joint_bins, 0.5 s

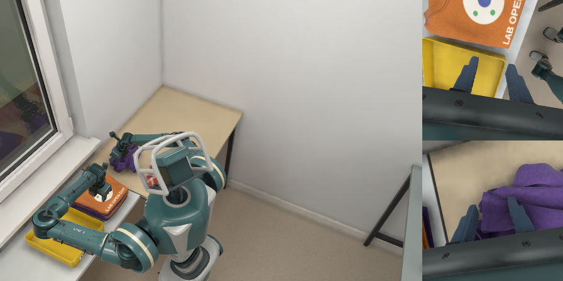R joints 69 32 -86 54 -109 46 17, 677 -269 59, 48 8 -87, 18 -98 1, 47. L joints 97 24 -100 105 85 -77 3, 446 35 212, 18 -6 -98, -97 -19 -16, 44. Torso joints 450. Base. Camera -493 667 1649, 37 -61 -70, -81 -58 7

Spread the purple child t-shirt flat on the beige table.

122 117 129 108 131 120 118 108 128 128 128 128 128 128 128 101 128 128 128 128
